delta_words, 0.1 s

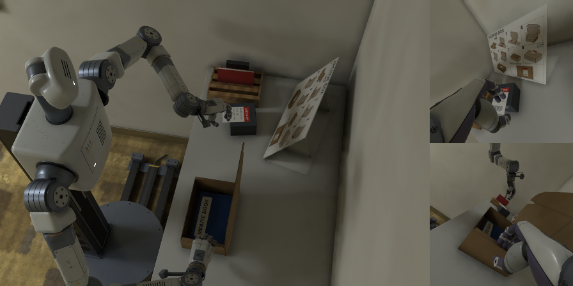R -95 1706 613, 9 90 42, 17 -43 89, 26, tips 15 26 124, 21 68 125, 4 67 125, -12 67 122, -28 69 109. L -17 1619 1101, 17 99 2, -82 15 -55, 34, tips 15 -23 124, 24 -72 125, 6 -72 125, -10 -40 66, -21 -39 59. Camera 1793, -2 85 52, 100 3 0

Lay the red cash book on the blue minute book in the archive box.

R left 1 down 10 near 1 tipnear 1 tipleft 1 close 2t500500500m499496500r500500500l500500500 L right 15 up 1 away 63 tipnear 1 ccw 10 tipleft 2 open 3t499503500i500499500m500499500r500500500l500500500
